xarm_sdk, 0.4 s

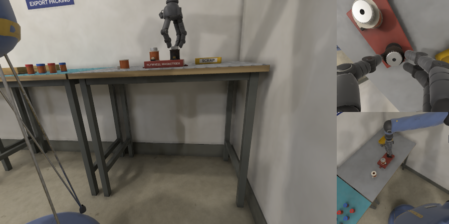R 790 -1 914, 0 0 -100, 100 0 0, 48, tips 0 -35 176, 15 35 178, -15 35 178. Base. Camera 107 -602 845, 68 66 -31, 69 -73 -5
arm.set_servo_cartesian([790.2, -0.9, 913.6, 179.8, 0.0, 90.0])
arm.set_gripper_position(267)
arm.move_thumb(0.0, -35.5, 176.1)
arm.move_index(15.2, 34.9, 177.6)
arm.move_middle(-15.2, 34.9, 177.6)
base.move(0.0, 0.0, 0.0)

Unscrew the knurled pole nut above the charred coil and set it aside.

arm.set_servo_cartesian([790.3, -1.2, 907.6, 179.7, -0.1, 90.0])
arm.set_gripper_position(252)
arm.move_thumb(0.0, -34.3, 176.6)
arm.move_index(15.2, 33.8, 178.4)
arm.move_middle(-15.2, 33.8, 178.4)
base.move(-0.1, -0.1, 0.0)
